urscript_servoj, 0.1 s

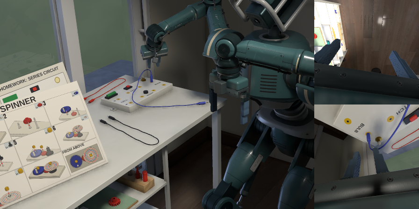R joints 59 136 -67 129 -102 91 -67, 112 -595 911, -26 -47 -84, 91 -41 -5, 29. L joints 122 37 -95 105 -62 97 -111, 396 130 1006, 0 0 -100, 0 100 0, 110. Torso joints 261. Base. Camera 1313 989 1615, -55 -72 -41, -78 63 -6
servoj([1.0273, 2.3693, -1.1711, 2.2585, -1.7786, 1.5919, -1.1736]) # right
rq_move(188) # right
servoj([2.1212, 0.6473, -1.6640, 1.8398, -1.0840, 1.6863, -1.9406]) # left
rq_move(0) # left
set_torso([0.261])
set_base([0.000, 0.000, 0.0000])

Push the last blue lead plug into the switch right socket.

servoj([0.9816, 2.3628, -0.9866, 2.2387, -1.5481, 1.7592, -1.3743]) # right
rq_move(181) # right
